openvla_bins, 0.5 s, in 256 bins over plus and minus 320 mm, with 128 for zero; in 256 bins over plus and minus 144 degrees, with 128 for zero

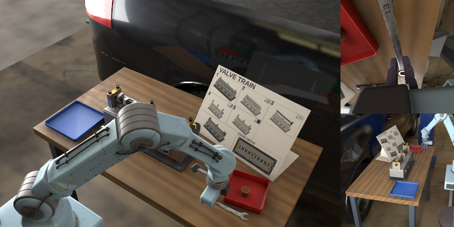R 150 290 1163, 0 76 64, -52 55 -65, 12. Base. Camera 1030, 0 -77 -64

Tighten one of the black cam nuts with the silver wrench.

120 75 118 129 103 109 0 128 128 128
